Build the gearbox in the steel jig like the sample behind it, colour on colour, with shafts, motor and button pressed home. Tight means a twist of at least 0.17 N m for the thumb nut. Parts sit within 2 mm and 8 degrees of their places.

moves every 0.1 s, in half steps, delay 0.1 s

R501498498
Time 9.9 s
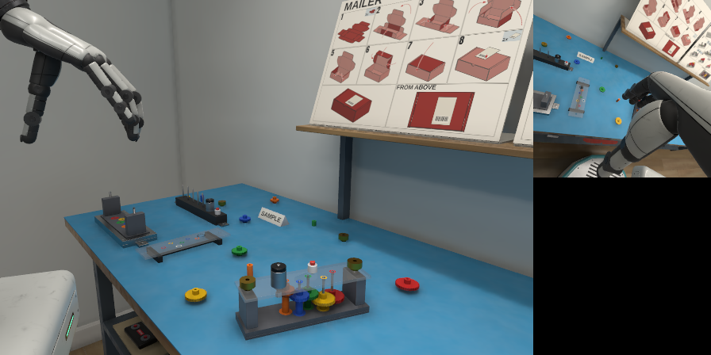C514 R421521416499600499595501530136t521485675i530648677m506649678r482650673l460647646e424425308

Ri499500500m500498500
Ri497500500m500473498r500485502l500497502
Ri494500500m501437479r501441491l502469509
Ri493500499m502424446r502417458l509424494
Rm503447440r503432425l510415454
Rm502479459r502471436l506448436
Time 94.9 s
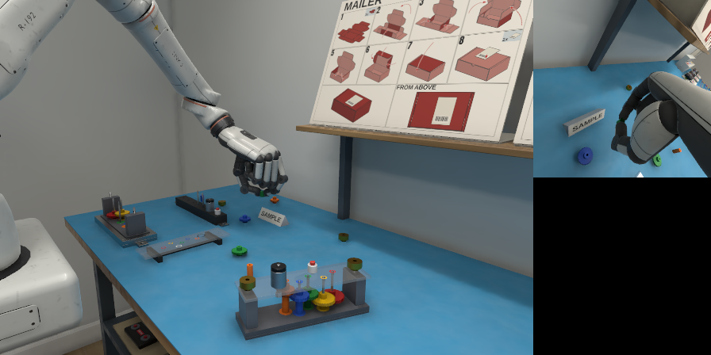C514 R492572492507600499595493469000t525552654i526579657m509563589r486560581l469560573e423450420

R390484492499482502500
R391486492499484502500
R390486492499484502500
R391488492499484502500
R388490493499484502500
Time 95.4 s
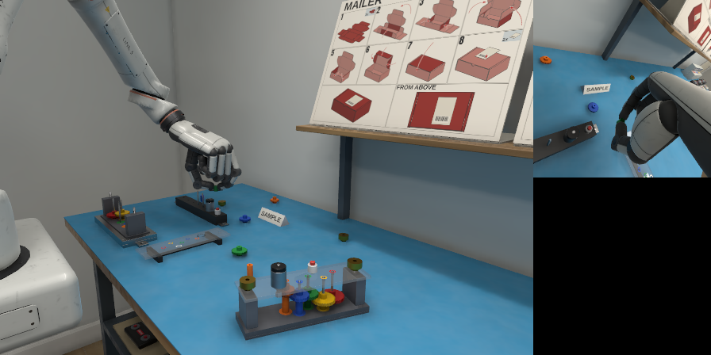C514 R463568490507600499599493485000t525552654i526579657m509564589r486561579l469560572e410440412

R388490493501484502500
R390492492501482502500
R388494493499482502500
R388496493499484502500
R388498493499484502500
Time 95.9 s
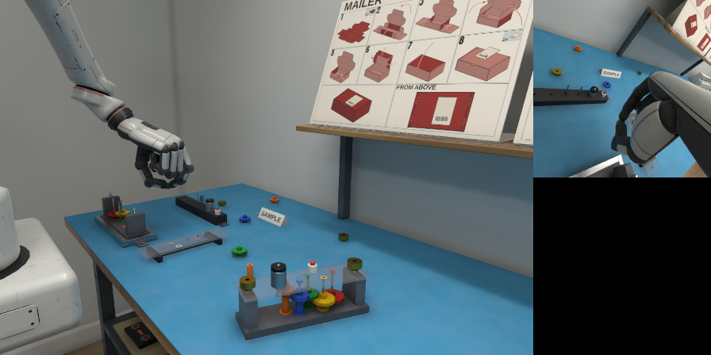C514 R433566488508600501600492500000t525552654i526579657m509564589r486561579l469560572e398436405

R392502494499484502500
R394506495499484504500
R419516494499486504500
R460530497
R487532499
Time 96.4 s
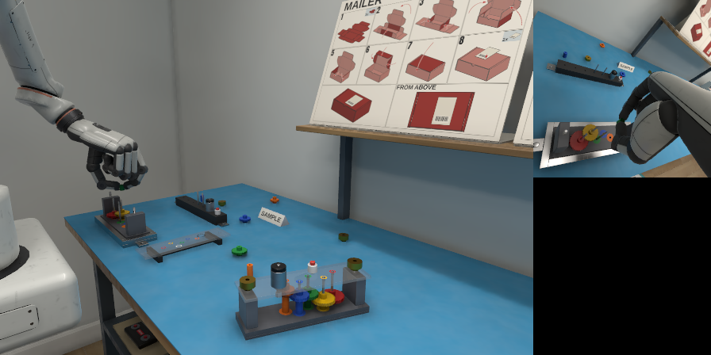C514 R406567486508600501599492515000t525552654i526579657m509564589r486561579l469560572e389435403

hold
R502502499
hold
hold
hold
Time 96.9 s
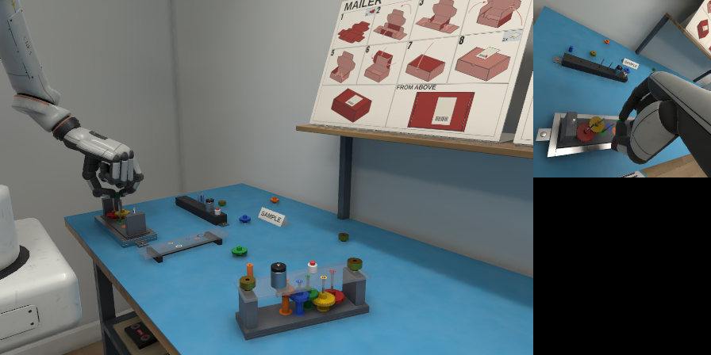C514 R404571486506600501599494515000t525552654i526579657m509564589r486561579l469560572e388436405

hold
R502500499
hold
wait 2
R499506502501500498500
R498512507503500495500
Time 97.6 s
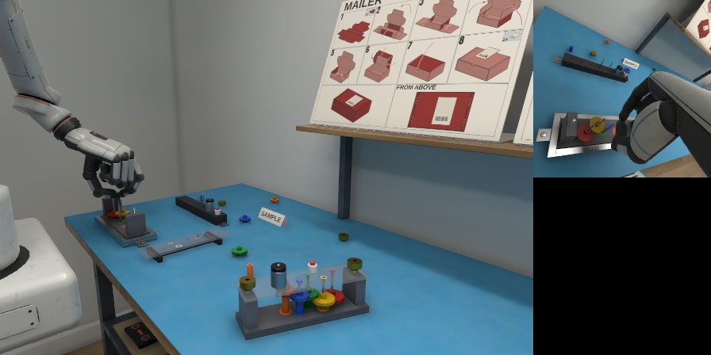C514 R404572487506600501599494515000t525552654i526579657m509564589r486561579l469560572e388437405

R500512506503500497500
R502510501
R501508498
R501506498
hold
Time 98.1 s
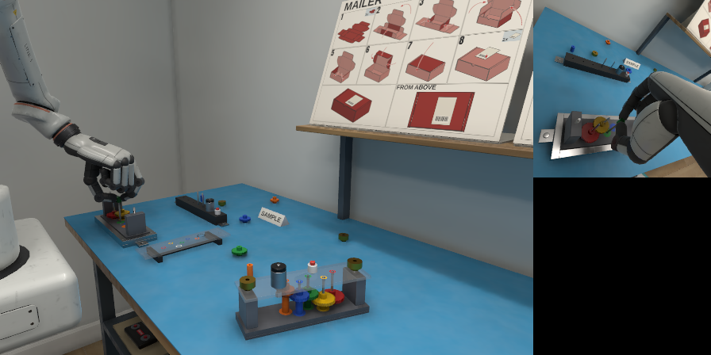C514 R404575488508600503598492515000t525552654i526579657m509564589r486561579l469560572e387438408

hold
hold
R499514498
R499532498
R501546498
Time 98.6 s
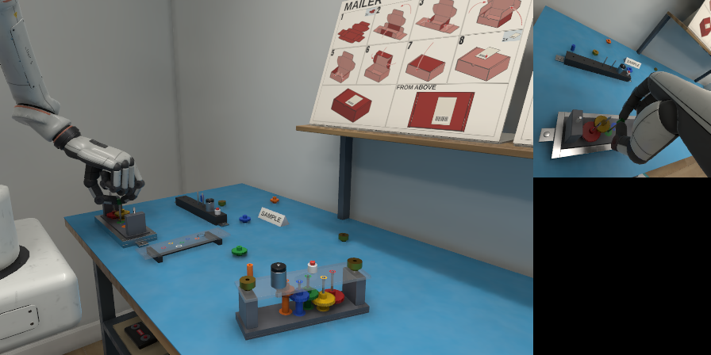C514 R404577488508600503598492515000t525552654i526579657m509564589r486561579l469560572e387439409

R501548498
R501542498
R499532498
R499516498
hold
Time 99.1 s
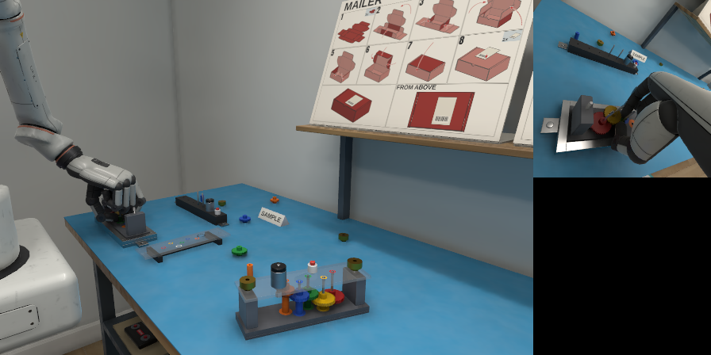C514 R404589488508600502599491515000t525552654i526579657m509564589r486561579l469560572e385444416

hold
R502500499
Rt501504499i500496498
Rt500501499i500499499
R501494498t500499500i500501500
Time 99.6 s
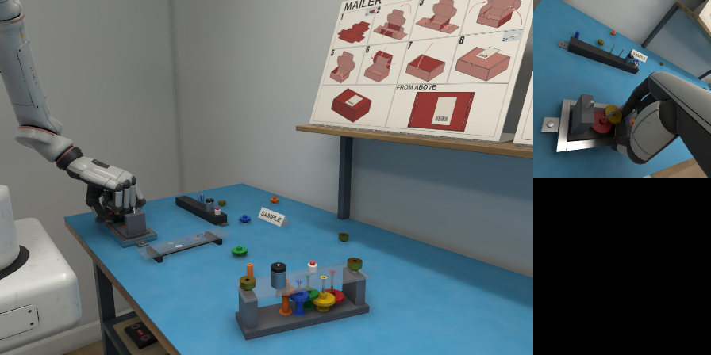C514 R404589488508600503598492515000t525552654i526579657m509564589r486561579l469560572e384445417

R501480498t500499500i500501500
R501460498t500498500i500502500
R501434498t500498500i500502500
R502412499t500494500i499507500m500499503r500499502l500499502
R503400497t500489500i499511499m500499508r500496504l500500504
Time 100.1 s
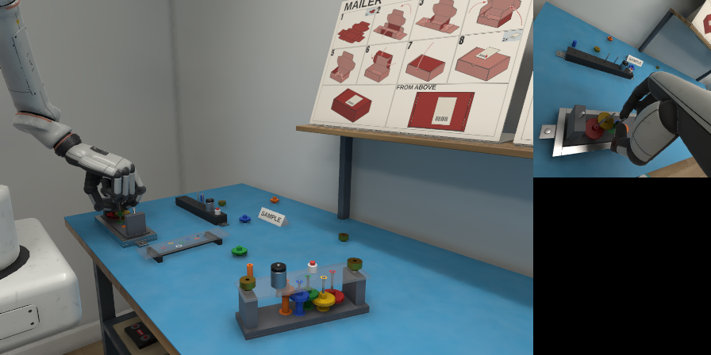C514 R404578488508600503598492515003t524549654i526582657m509564589r486560580l469560572e386441411

R512406492t499486501i498515500m500497510r500498508l500498505
R545440475t499491500m500499510r500499506l501497508
R578480459498500501500i499505500m500500508r500500504
R594504450t500499500r500500503l500500502
R598510449m500501503r500500503l500500502
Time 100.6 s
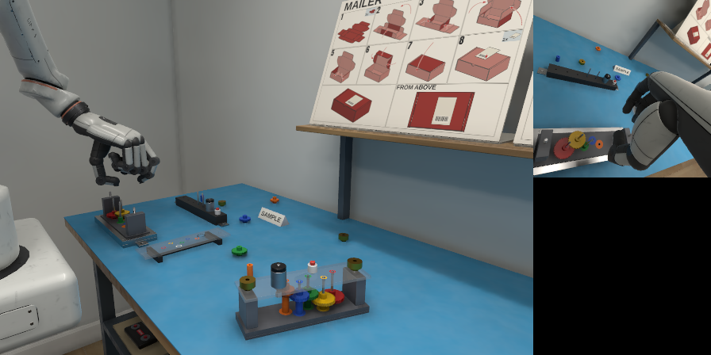C514 R415562482507600502598493516023t524535654i524598657m509561603r486557588l469556582e393432396

R598512449500500500500r500500503
R594514450r500500503l501499503
R594518450r500500503
R594520450498502499500
R595522447498502501500
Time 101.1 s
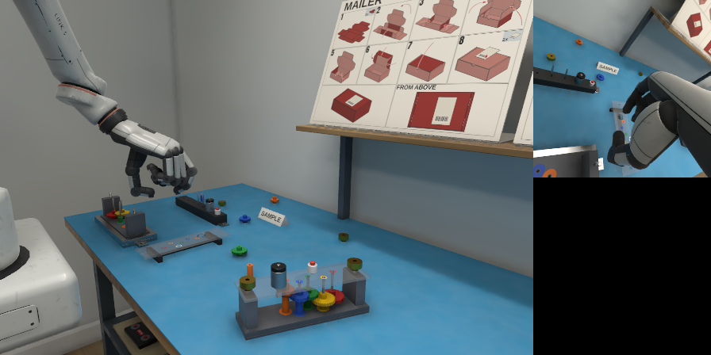C514 R441567469506600502599494516024t524534655i524598657m509562605r486557593l470556584e401429387

R596522449
R595524447499500498500
R594528450499500498500
R592532451
R590536451499502498500
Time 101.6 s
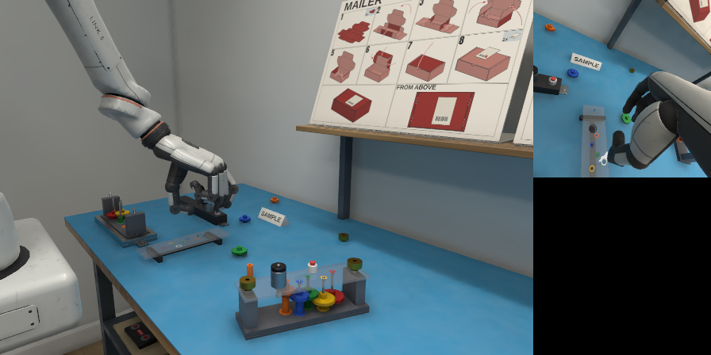C514 R466573456503600501599496516024t524534655i524598657m509562605r486557594l470556585e408429386

R583542455
R570546463499500498500
R547544474
R525538485
R507522496501502498500
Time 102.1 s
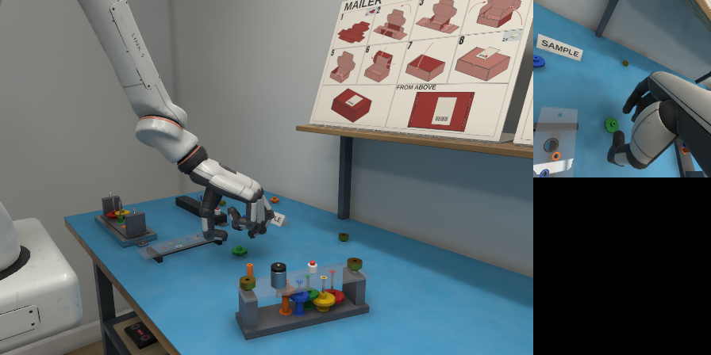C514 R484585447503600500599497516024t524534655i524598657m509562605r486557594l470556585e420432392

hold
hold
hold
R499516502
R500530506
